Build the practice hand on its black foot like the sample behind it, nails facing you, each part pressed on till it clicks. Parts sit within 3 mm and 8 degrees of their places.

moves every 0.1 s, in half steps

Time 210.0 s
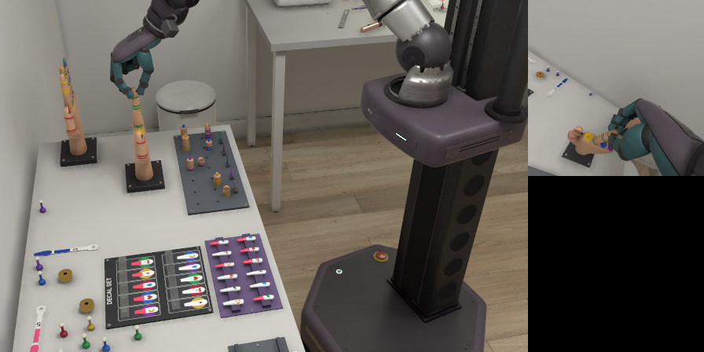C536 R434659544501600501401501487006t514537623i524558625m507559625r490542556l478542551e532582597

hold
hold
Rt502513496i499493498m499493497
Rt500499500i500499500m500499500
Rt500498500i500502500m500502500
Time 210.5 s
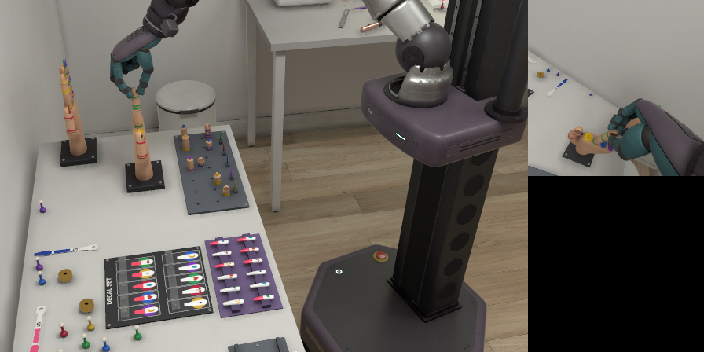C536 R434659544501600501401501487007t514537624i525558625m507559625r490542556l478542551e532582597

Rt500496500i499504500m501505500
Rt500497500i499504500
Ri500503500m500503500
Rt500498500r500500501l500500501
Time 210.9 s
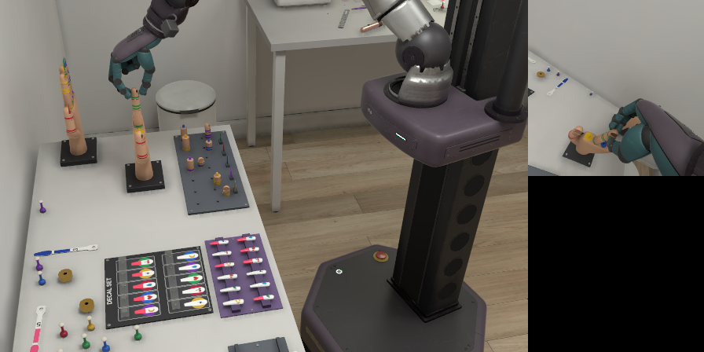C536 R434659544501600501401501487016t514533624i524563625m507564625r490542556l478542551e532582597

Rt501498500i500501500r500498503l501498503
Rt501498501r500498506l501497504
Rt501498501r500499504l500499504
Rr500500503l500500503
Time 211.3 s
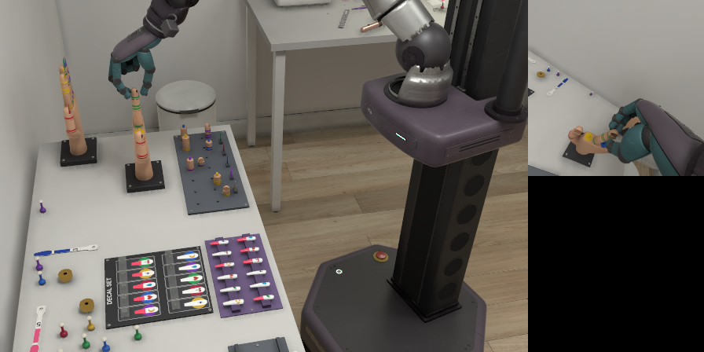C536 R434659544501600501401501487018t515530624i524563625m507564625r490540562l478540556e532582597

Rr500500502l500500503
Rr500500502
Ri500501500r500500502
Rr500500502l501500501
R503494500r500500502l501500501
R503488500
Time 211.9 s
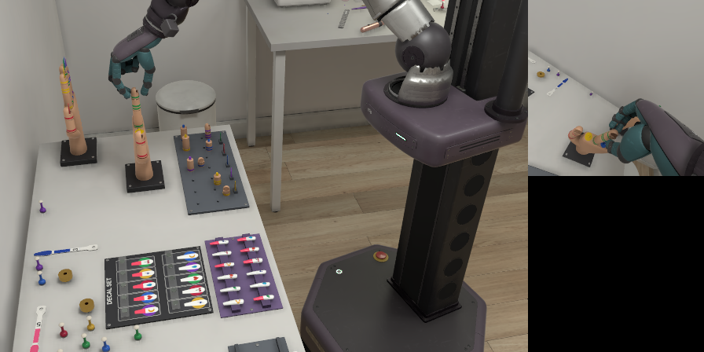C536 R434659544501600501401501487019t515530624i524564625m507564625r490540565l479539559e532582597

R502480501r500500501l500500501
R502474501
R502462501
R506452499500504500500
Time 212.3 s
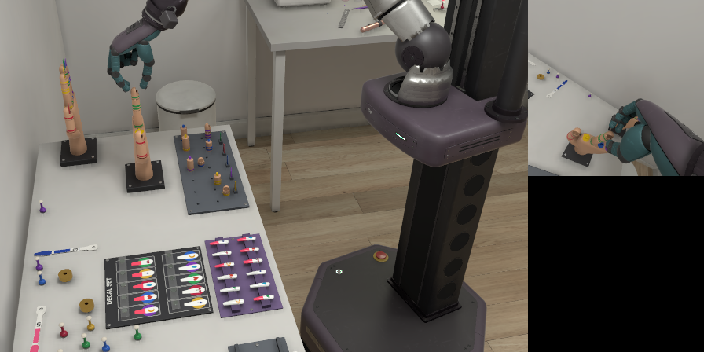C536 R434654544501600501401501487019t515530624i524564625m507564625r490540566l478539560e533581597

R519454494500514500500
R537468490500528500500
R555502483500542500500e534452451
R566538481500552500500e527456440
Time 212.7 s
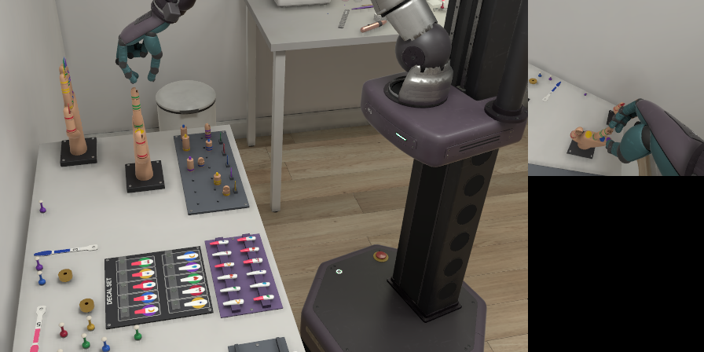C536 R440650542501600500400501505019t515530624i524564625m507564625r490540566l478539560e538574591

R569564481502556501500e516464435
R570572482502558501500e504474434
R570574482500558503500e493486438
R570574482499558502500
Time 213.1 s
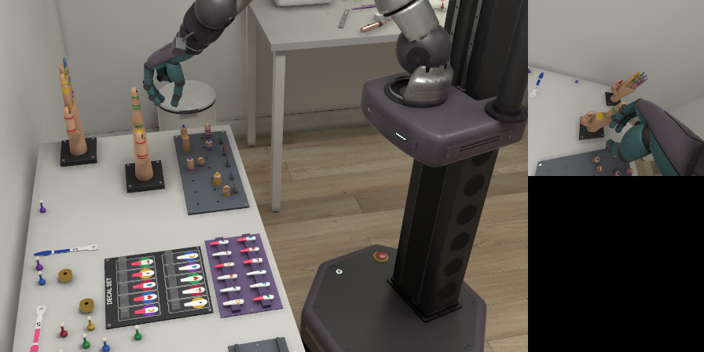C536 R452663539501600500408500539019t515530624i524564625m507564625r490540566l478539560e540569580

R570574482499558502500
R570574482500558500500
R571574481502558501500
R570574479502558501500e454528454
